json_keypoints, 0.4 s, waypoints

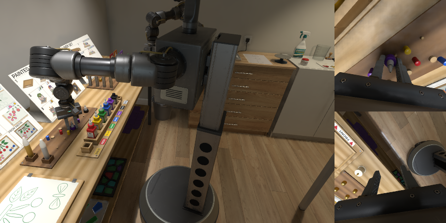R 416 -443 174, 0 0 -100, -98 18 0, 50. L 555 252 16, 0 0 -100, 58 81 0, 27. Base. Camera -164 882 668, 26 -80 -54, -94 -34 5
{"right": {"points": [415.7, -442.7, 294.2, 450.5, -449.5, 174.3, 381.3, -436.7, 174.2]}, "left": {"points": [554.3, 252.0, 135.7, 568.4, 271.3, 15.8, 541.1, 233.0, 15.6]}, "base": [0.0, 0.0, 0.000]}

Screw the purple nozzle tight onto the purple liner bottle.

{"right": {"points": [415.7, -442.8, 294.2, 450.5, -449.6, 174.2, 381.3, -436.9, 174.1]}, "left": {"points": [543.4, 227.6, 177.7, 548.4, 245.0, 57.8, 539.9, 210.9, 57.7]}}
